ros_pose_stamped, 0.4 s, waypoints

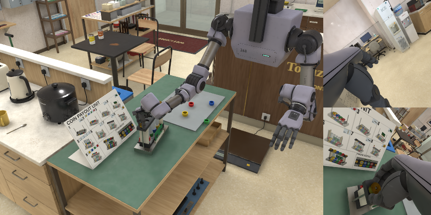R 548 -391 203, -1 0 -100, -44 -90 0, 24, tips 14 27 124, 22 67 125, 5 65 125, -12 43 56, -28 40 51. L 471 294 367, 33 -3 -94, -94 -3 -33, 96, tips 15 12 123, 26 -105 124, 5 -106 125, -16 -106 122, -40 -102 103. Base. Camera 1458 512 1116, -65 -54 -53, -63 78 -3
right_pose: {position: {x: 0.5483, y: -0.3913, z: 0.2032}, orientation: {x: -0.974, y: 0.226, z: 0.003, w: 0.001}}
right_gripper: {position: 0.0244}
right_thumb: {thumb_x: 0.0145, thumb_y: 0.0266, thumb_z: 0.1244}
right_index: {index_x: 0.0222, index_y: 0.0668, index_z: 0.1253}
right_middle: {middle_x: 0.0050, middle_y: 0.0652, middle_z: 0.1252}
right_ring: {ring_x: -0.0118, ring_y: 0.0427, ring_z: 0.0558}
right_little: {little_x: -0.0277, little_y: 0.0401, little_z: 0.0511}
left_pose: {position: {x: 0.4705, y: 0.2936, z: 0.3671}, orientation: {x: -0.704, y: 0.690, z: -0.134, w: 0.106}}
left_gripper: {position: 0.0960}
left_thumb: {thumb_x: 0.0150, thumb_y: 0.0120, thumb_z: 0.1231}
left_index: {index_x: 0.0259, index_y: -0.1054, index_z: 0.1244}
left_middle: {middle_x: 0.0050, middle_y: -0.1062, middle_z: 0.1253}
left_ring: {ring_x: -0.0161, ring_y: -0.1063, ring_z: 0.1217}
left_little: {little_x: -0.0397, little_y: -0.1020, little_z: 0.1032}
base: {forward: 0.0000, left: 0.0000, turn_left: 0.000}

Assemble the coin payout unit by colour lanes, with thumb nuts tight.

right_pose: {position: {x: 0.5471, y: -0.3914, z: 0.2019}, orientation: {x: -0.974, y: -0.226, z: 0.002, w: 0.003}}
right_gripper: {position: 0.0357}
right_thumb: {thumb_x: 0.0144, thumb_y: 0.0214, thumb_z: 0.1244}
right_index: {index_x: 0.0232, index_y: 0.0717, index_z: 0.1252}
right_middle: {middle_x: 0.0050, middle_y: 0.0723, middle_z: 0.1252}
right_ring: {ring_x: -0.0118, ring_y: 0.0407, ring_z: 0.0618}
right_little: {little_x: -0.0267, little_y: 0.0381, little_z: 0.0562}
left_pose: {position: {x: 0.4704, y: 0.2935, z: 0.3670}, orientation: {x: -0.704, y: 0.690, z: -0.134, w: 0.107}}
base: {forward: -0.0001, left: 0.0001, turn_left: 0.000}
